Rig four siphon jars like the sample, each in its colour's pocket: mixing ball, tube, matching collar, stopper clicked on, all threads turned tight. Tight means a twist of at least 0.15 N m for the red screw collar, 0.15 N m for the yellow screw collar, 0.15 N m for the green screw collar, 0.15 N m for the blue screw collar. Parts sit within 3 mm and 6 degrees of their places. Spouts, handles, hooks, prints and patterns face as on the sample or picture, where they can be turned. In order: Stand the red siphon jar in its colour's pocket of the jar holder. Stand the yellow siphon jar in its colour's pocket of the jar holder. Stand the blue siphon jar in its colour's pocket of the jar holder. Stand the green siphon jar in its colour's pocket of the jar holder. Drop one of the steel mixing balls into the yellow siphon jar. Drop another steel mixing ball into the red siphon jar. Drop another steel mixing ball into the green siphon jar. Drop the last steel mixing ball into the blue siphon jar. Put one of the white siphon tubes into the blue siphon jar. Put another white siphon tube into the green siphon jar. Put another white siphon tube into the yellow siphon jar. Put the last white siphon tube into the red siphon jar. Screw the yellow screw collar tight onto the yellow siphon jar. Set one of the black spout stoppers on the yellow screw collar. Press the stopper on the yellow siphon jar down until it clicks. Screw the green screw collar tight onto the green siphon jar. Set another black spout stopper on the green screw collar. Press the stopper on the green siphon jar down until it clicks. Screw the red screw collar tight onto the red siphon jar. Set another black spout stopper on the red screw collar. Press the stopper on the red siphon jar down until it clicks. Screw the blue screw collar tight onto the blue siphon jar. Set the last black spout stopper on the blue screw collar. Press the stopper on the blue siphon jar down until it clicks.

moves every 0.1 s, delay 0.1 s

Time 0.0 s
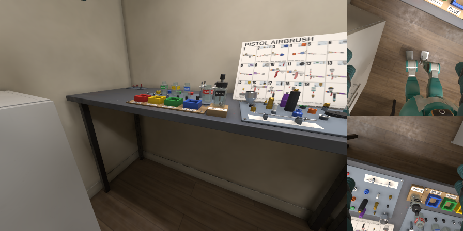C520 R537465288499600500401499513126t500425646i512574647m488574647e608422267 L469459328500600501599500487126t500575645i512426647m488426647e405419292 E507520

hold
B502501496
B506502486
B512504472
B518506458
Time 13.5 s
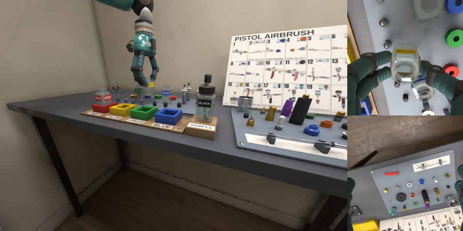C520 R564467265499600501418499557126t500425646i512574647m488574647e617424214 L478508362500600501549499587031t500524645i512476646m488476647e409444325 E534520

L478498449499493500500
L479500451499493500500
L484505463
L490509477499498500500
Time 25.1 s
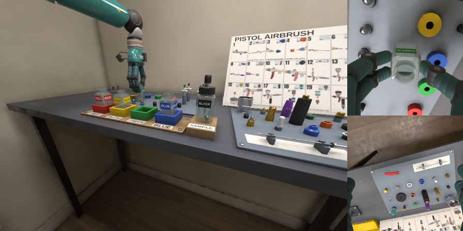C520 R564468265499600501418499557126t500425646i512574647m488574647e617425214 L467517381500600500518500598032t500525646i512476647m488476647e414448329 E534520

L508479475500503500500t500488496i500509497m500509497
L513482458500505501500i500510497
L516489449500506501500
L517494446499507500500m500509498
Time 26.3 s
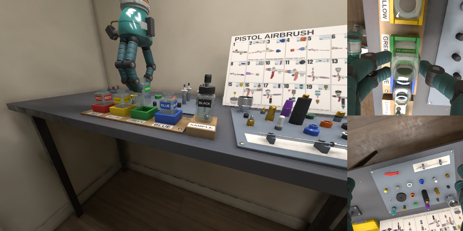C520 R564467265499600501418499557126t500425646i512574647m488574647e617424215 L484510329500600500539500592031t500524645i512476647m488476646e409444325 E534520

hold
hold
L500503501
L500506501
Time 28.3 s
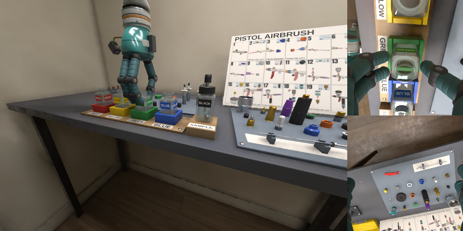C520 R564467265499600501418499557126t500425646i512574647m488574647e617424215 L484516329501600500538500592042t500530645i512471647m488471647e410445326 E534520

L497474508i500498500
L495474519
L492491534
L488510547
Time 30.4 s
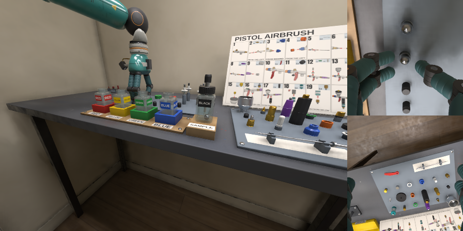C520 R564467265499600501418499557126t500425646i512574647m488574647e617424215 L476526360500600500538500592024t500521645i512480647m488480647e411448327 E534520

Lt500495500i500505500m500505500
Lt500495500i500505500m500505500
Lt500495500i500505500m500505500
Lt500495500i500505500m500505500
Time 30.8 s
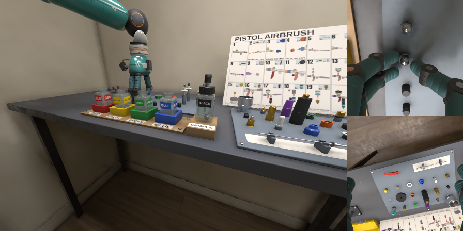C520 R564467265499600501418499557126t500425646i512574647m488574647e617424215 L476526360500600500538500592012t500515645i512485647m488486647e411448327 E534520

Lt500495500i500505500m500505500
Lt500497500i500501500m500505500
Lt500501500m500505500
Lm500505500
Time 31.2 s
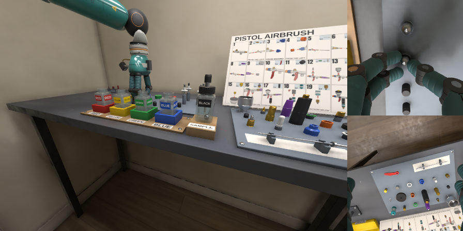C520 R564467265499600501418499557126t500425646i512574647m488574647e617424215 L476526360500600500538500592005t500511646i512487648m488492647e411448327 E534520

Lt500496498i500504498m500501499
hold
Lt500496499i500504499
L500499500
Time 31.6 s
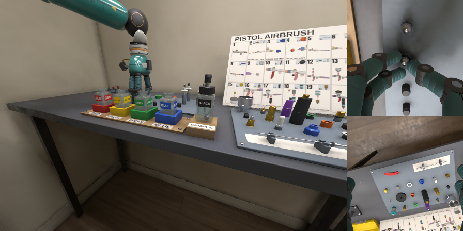C520 R564467265499600501418499557126t500425646i512574647m488574647e617424215 L476526360500600500538500592003t500511645i512488647m488494646e411448327 E534520

L500489499
L499478495
L494471481
L489468467
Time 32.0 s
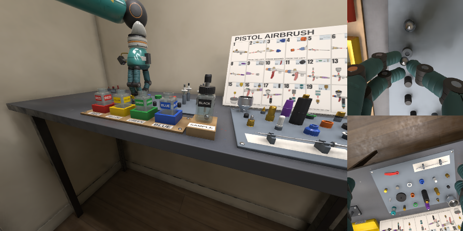C520 R564467265499600501418499557126t500425646i512574647m488574647e617424214 L475518356500600500538500592003t500510645i512487647m488493646e408447324 E534520

L486471459
L486478456
L489491465
L493501478
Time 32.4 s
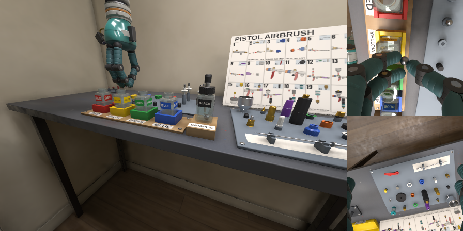C520 R564467265499600501418499557126t500425646i512574647m488574647e617424215 L469509340501600501538499593003t500510645i512487647m488493646e399446317 E534520

L497503490
L499501497
hold
hold
Lt500499500i500503499
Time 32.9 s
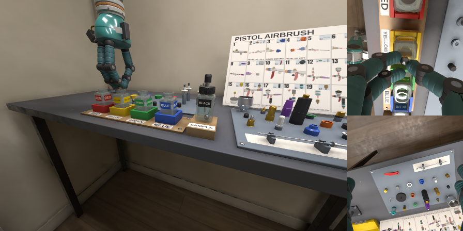C520 R564467265499600501418499557126t500425646i512574647m488574647e617424214 L468509336500600500538500593003t500510645i512487647m488493646e396447314 E534520

Li500501500
Lt500501500i500499500m500499500
L500499500t500502500i500498500m500497500
Lt500503500i500497500m500496500
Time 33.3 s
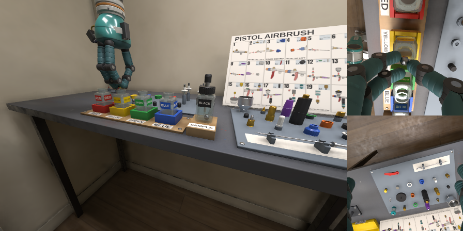C520 R564467265499600501418499557126t500425646i512574647m488574647e617424214 L468509336500600500538500593004t500511646i512487648m488493646e396447314 E534520

L500499501t500504500i500495500m500495500
L500495507t500511499i500489499m500487500
L499492515t500511500i500492499m500487501
L499499531
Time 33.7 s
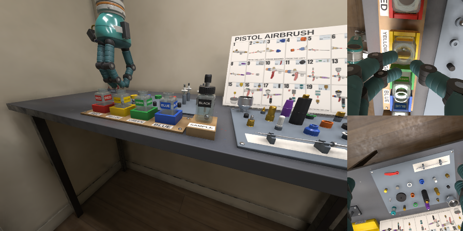C520 R564467265499600501418499557126t500425646i512574647m488574647e617424215 L468508337500600500538500592016t500517646i512481647m488487646e396447314 E534520

L498509546t500504500m500495501
L498518550
L498524546
L498525531m500499500
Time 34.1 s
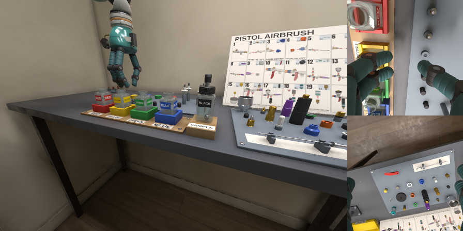C520 R564467265499600501418499557126t500425646i512574647m488574647e617424215 L468511355500600499538501593031t500525646i512476647m488477647e402447319 E534520

L499522515
L499514505
hold
L500500500
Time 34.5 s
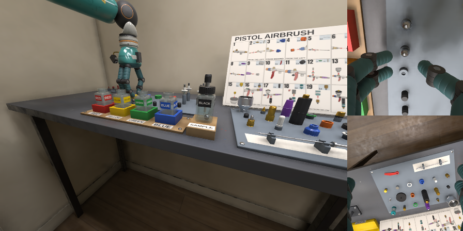C520 R564467265499600501418499557126t500425646i512574647m488574647e617424214 L467520364500600499538500592032t500525646i512476647m488476647e405448323 E534520

hold
hold
hold
L500508500t500495500i500505500m500506500
L500516500
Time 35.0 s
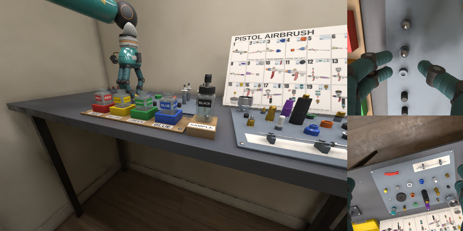C520 R564467265499600501418499557126t500425646i512574647m488574647e617424215 L467521364500600500538500592032t500525646i512476647m488476647e405448323 E534520

L499515500t500495500i500505500m500506500
L500510500t500495500i500505500m500506500e502498501
Lt500495500i500505500m500506500
L500501500t500495500i500505500m500506500
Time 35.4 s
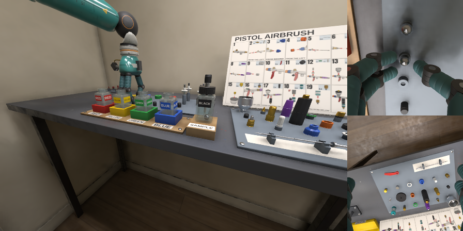C520 R564467265499600501418499557126t500425646i512574647m488574647e617424214 L467526364500600500538500592018t500518646i512482647m488484647e406448324 E534520

Lt500495500i500505500m500506500
Lt500495500i500505500m500506500
Lt500495500i500505500m500506500
Lt500495500i500500499m500506500
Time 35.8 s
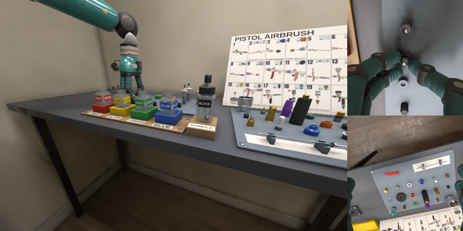C520 R564468265499600501418499557126t500425646i512574647m488574647e617425214 L467527364500600500538500592006t500512646i512487647m488491647e406448324 E534520

Lt500498499i500503499m500502499
hold
Li500504499
hold
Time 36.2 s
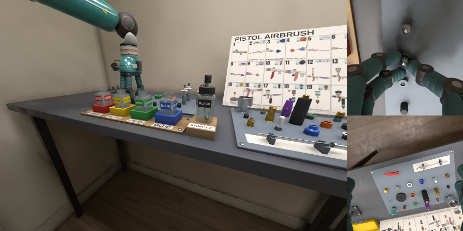C520 R564468265499600501418499557126t500425646i512574647m488574647e617425214 L467527364500600500538500592003t500511645i512487647m488494646e406448324 E534520

hold
L500498500
L499489499
L497478495
L488470484
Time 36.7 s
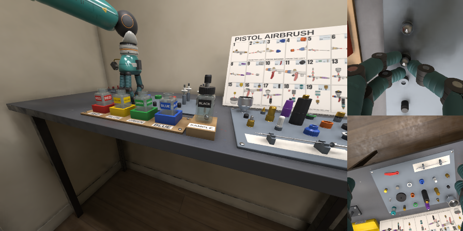C520 R564468265499600501418499557126t500425646i512574647m488574647e617424214 L467525363500600500538500592003t500511645i512488647m488494646e406448323 E534520

L478467472
L472472464
L471480462e469508464
L477491470
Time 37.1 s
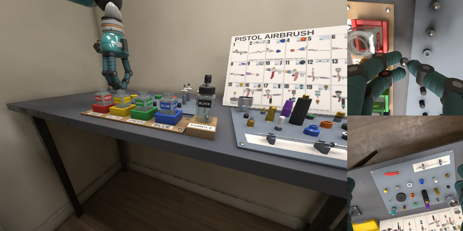C520 R564468265499600501418499557126t500425646i512574647m488574647e617425214 L458512353500600500538499592003t500511645i512488647m488494646e395448312 E534520

L486500481
L493503491
hold
hold
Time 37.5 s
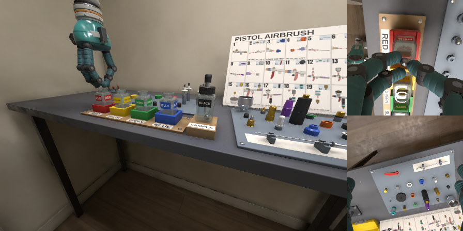C520 R564467265499600501418499557126t500425646i512574647m488574647e617424215 L451509343500600500538500593004t500511645i512488647m488494646e387450303 E534520

hold
Lt500499500i500502500
L500499500t500499500i500501500
Lt500502500i500498500m500498500
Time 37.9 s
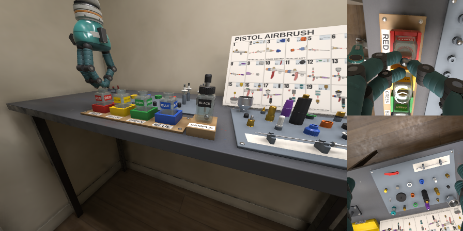C520 R564467265499600501418499557126t500425646i512574647m488574647e617424214 L451509343500600500538500593004t500512646i512488647m488494646e387450303 E534520

Lt500503500i500497500m500497500
Lt500504500i500496500m500495500
L500499501t500508500i500493500m500489501
L502494506t500511500i500490500m500485501
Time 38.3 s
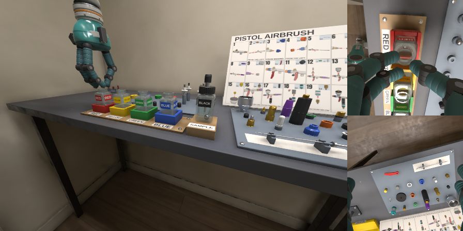C520 R564467265499600501418499557126t500425646i512574647m488574647e617424215 L451509343500600500538500593011t500515646i512484647m488490646e387450303 E534520

L504492513i500493499m500488500
L508499528
L512510541
L513519545
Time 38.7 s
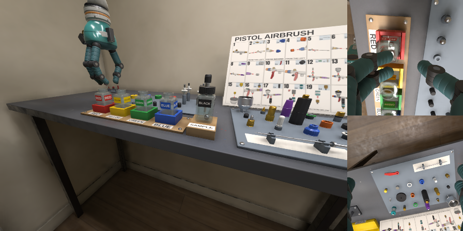C520 R564467265499600501418499557126t500425646i512574647m488574647e617424215 L453508353500600500538500593031t500525646i512477647m488477646e391449308 E534520

L511523541m500499500
L507524527
L503522513
L501513504
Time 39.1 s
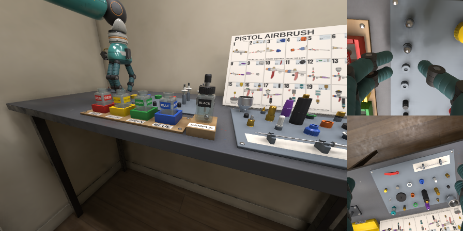C520 R564467265499600501418499557126t500425646i512574647m488574647e617424214 L458519367500600499538501592032t500525646i512476646m488476646e401448320 E534520

hold
hold
hold
L499508500t500495500i500504500m500504500
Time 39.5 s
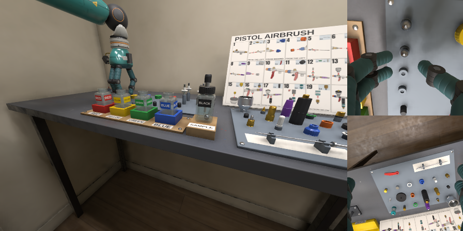C520 R564467265499600501418499557126t500425646i512574647m488574647e617424215 L458520368500600500538500592032t500525646i512476646m488476646e402448320 E534520

L499516500i500505500m500505500
L499515499t500495500
L500510500t500495500i500505500m500505500
L500505500t500495500i500505500m500505500
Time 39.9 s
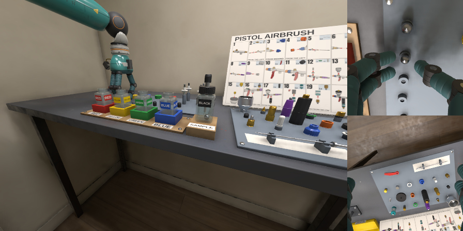C520 R564467265499600501418499557126t500425646i512574647m488574647e617424214 L458526367500600500538500592022t500520646i512481646m488481646e402448320 E534520

Lt500495500i500505500m500505500
Lt500495500i500505500m500505500
Lt500495500i500505500m500505500
Lt500495500i500505500m500505500
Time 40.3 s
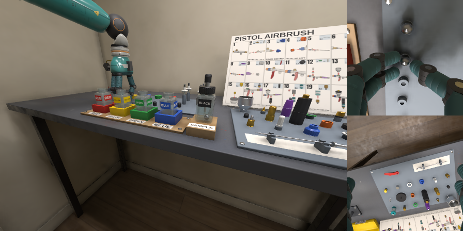C520 R564467265499600501418499557126t500425646i512574647m488574647e617424215 L458526367500600500538500592009t500513646i512487647m488487647e402449321 E534520

Lt500495500i500501500m500505500
Lt500500499m500505500
Li500500499m500505500
Lt500497499i500502499m500501500
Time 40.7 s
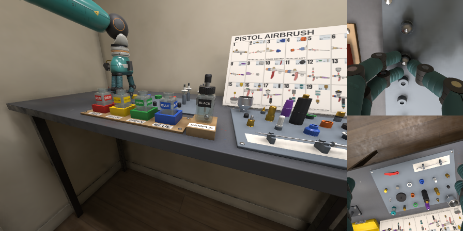C520 R564467265499600501418499557126t500425646i512574647m488574647e617424214 L458526368500600500538500592005t500512646i512487647m488492647e402449321 E534520

Lt500495499i500503499m500500499
hold
L500499500t500497499
L501490499
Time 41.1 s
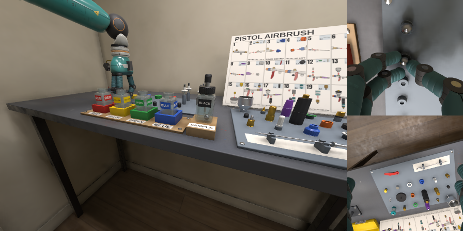C520 R564467265499600501418499557126t500425646i512574647m488574647e617424214 L458526368500600500538500592003t500510645i512487647m488493646e402449321 E534520

L503481495
L512475484
L521475472
L527479464
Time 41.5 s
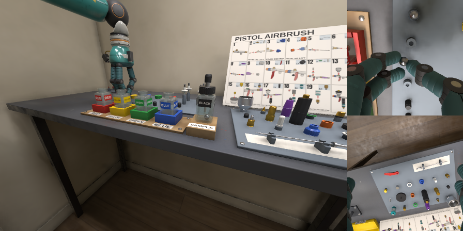C520 R564467265499600501418499557126t500425646i512574647m488574647e617424214 L461518363500600500538500592003t500510645i512487647m488493646e401448319 E534520

L530484459
L531486458
L530487459
L530489459e515492510
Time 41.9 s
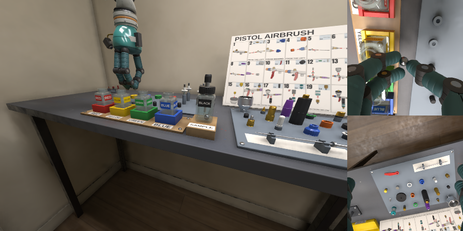C520 R564467265499600501418499557126t500425646i512574647m488574647e617424215 L474510344500600500538499593003t500510645i512487647m488493646e402446320 E534520

L528492462
L521498472
L513506482
L506505492
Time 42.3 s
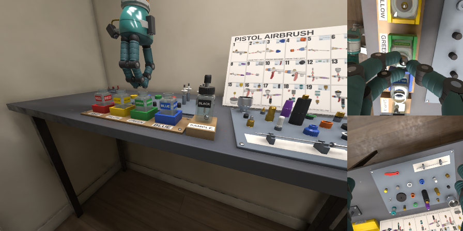C520 R564468265499600501418499557126t500425646i512574647m488574647e617424215 L485508330500600500538500592003t500510645i512487647m488493646e409444325 E534520

hold
hold
Lt500498500
L500499500t500499500i500501500
Lt500501500i500499500m500499500
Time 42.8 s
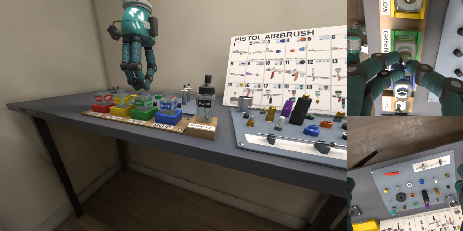C520 R564468265499600501418499557126t500425646i512574647m488574647e617425214 L486509329500600500538500593003t500510646i512487647m488493646e411444326 E534520

Lt500502500i500498500m500497500
Lt500504500i500497500m500496500
L499499501t500505500i500495500m500495500
L495494506t500512500i500489500m500487501
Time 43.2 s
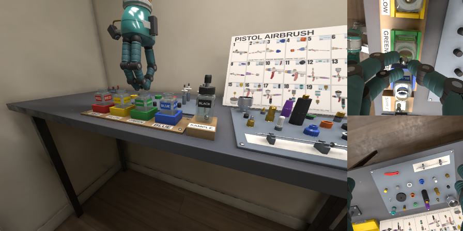C520 R564468265499600501418499557126t500425646i512574647m488574647e617425214 L486509329500600500538500593008t500512646i512485647m488491646e411444326 E534520

L489490513t500511500i500492500m500487501
L478495525
L468502536i500499499
L463506542
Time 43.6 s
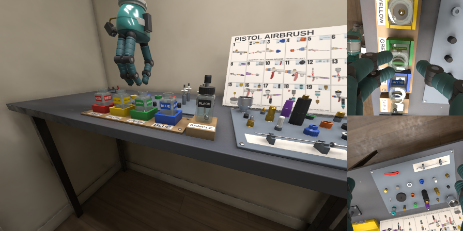C520 R564468265499600501418499557126t500425646i512574647m488574647e617425214 L480506335500600500538500592030t500524646i512476647m488478647e406445322 E534520

L462509543
L462510544
L462510543
L463513542
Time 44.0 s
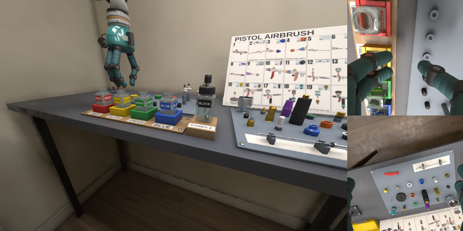C520 R564468265499600501418499557126t500425646i512574647m488574647e617425214 L464510354501600499538500593032t500525646i512476646m488476647e399447317 E534520

L466517538
L477520526
L488520514
L496512505
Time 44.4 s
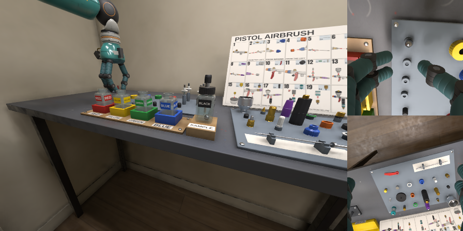C520 R564468265499600501418499557126t500425646i512574647m488574647e617424214 L450517370500600499538501593032t500525646i512476646m488476647e398448316 E534520

L500504501
hold
hold
L500508500t500495500i500503501m500504500
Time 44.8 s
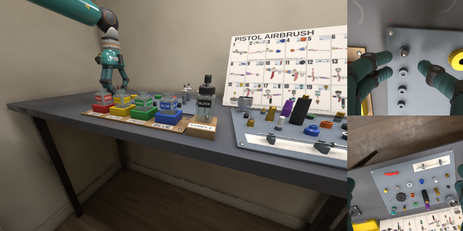C520 R564468265499600501418499557126t500425646i512574647m488574647e617425214 L449520371500600500538500592032t500525646i512476646m488476647e399448317 E534520

L499516500t500494500i500504501m500505500
L499515500t500494500i500505500m500505500
L500510500t500494500i500506500m500505500
Lt500494500i500506500m500505500
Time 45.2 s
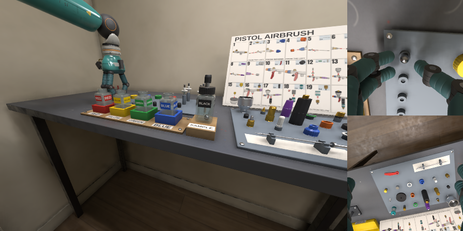C520 R564468265499600501418499557126t500425646i512574647m488574647e617424214 L448525372500600500538500592023t500520646i512479647m488481647e399449318 E534520

Lt500494500i500506500m500505500
Lt500494500i500506500m500505500
L500500500t500494500i500506500m500505500
Lt500494500i500506500m500505500
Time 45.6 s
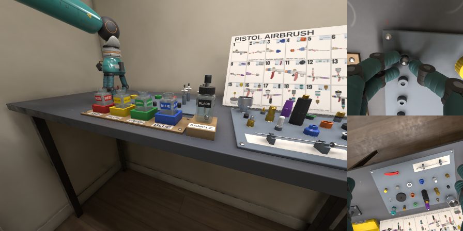C520 R564468265499600501418499557126t500425646i512574647m488574647e617425214 L448527371500600500538500592009t500512646i512486647m488486647e399449318 E534520

Lt500499499i500501499m500506500
Lm500506500
Lt500496499i500504499m500501500
Lt500494499i500506499m500500499
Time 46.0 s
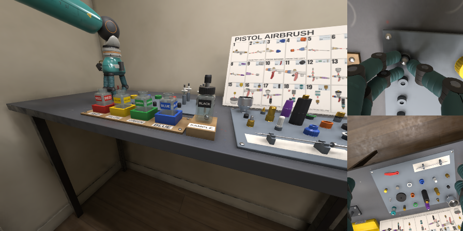C520 R564468265499600501418499557126t500425646i512574647m488574647e617425214 L448526371500600500538500592004t500511646i512487647m488493647e399449318 E534520

hold
hold
L500499499t500496498
L502491497
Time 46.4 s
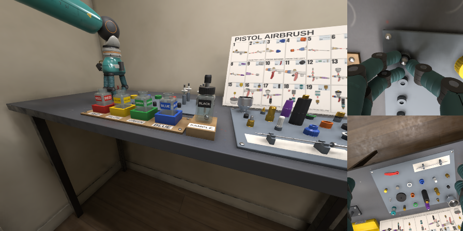C520 R564468265499600501418499557126t500425646i512574647m488574647e617425214 L448526372500600500538500592003t500509647i512487648m488493646e399449318 E534520

L507483494
L519480484
L531481473
L537484467
